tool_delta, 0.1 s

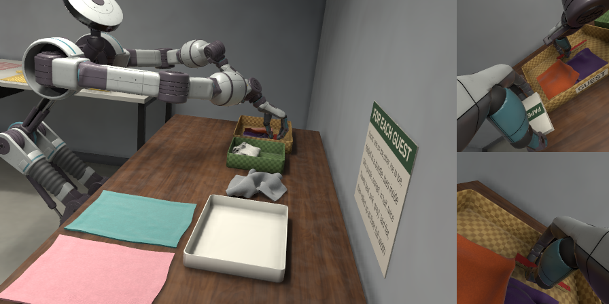R 272 569 1902, 12 99 -2, 98 -12 -12, 11, tips 22 41 153, 30 72 155, 6 72 154. L 64 459 2126, 0 100 -1, -99 0 17, 84, tips 21 -6 153, 30 -111 155, 5 -111 154. Base. Camera 1402, 3 33 94, 100 -9 0

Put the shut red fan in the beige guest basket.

R500499506500500500489t502512497i500492497m499496499 L500500500500500500485t500487500i499508501m500506500 B500500500
